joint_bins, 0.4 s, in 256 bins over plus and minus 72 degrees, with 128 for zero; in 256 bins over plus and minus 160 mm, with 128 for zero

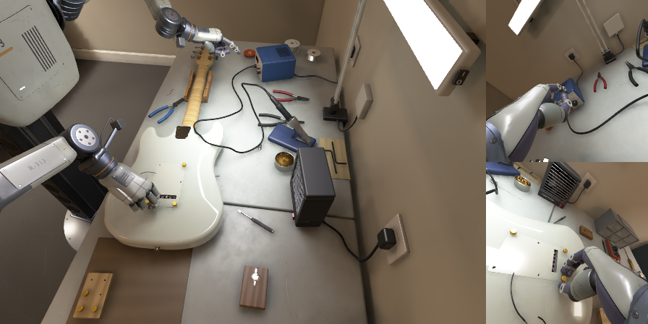R joints 94 41 -123 133 34 -77 113, 436 -138 80, 0 0 -100, 100 -9 0, 17, tips 15 31 124, 24 63 125, 7 63 126, -10 40 65, -22 40 57. L joints 44 98 -76 135 5 -63 106, 430 464 138, 32 20 -93, -79 -48 -37, 0, tips 33 -78 94, 29 -110 121, 5 -40 64, -10 -37 59, -22 -37 54. Torso joints 640. Base. Camera 791 -405 716, -19 58 -79, 95 31 0

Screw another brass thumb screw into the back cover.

148 139 106 118 140 198 51 45 128 128 128 128 128 128 128 128 128 128 128 129 128 128 130 128 128 128 128 128 128 128 0 128 128 128 128 128 128 128 128 128 128 128 128 128 128 128 128 128 128 128
